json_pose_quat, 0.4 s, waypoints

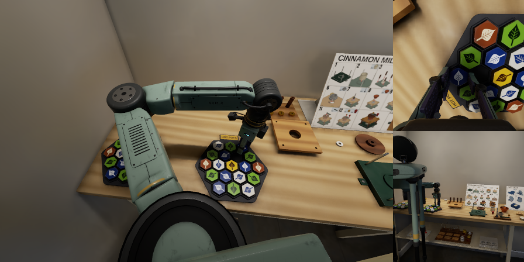R 518 -249 35, 1 0 -100, -72 70 -1, 39. Base. Head -10 52. Camera 230 -13 542, 61 -11 -79, -17 -98 0
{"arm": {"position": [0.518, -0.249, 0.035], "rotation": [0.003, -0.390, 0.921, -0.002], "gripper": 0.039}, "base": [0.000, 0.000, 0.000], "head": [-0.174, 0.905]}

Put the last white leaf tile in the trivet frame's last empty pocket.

{"arm": {"rotation": [-0.001, -0.390, 0.921, 0.001], "gripper": 0.051}}
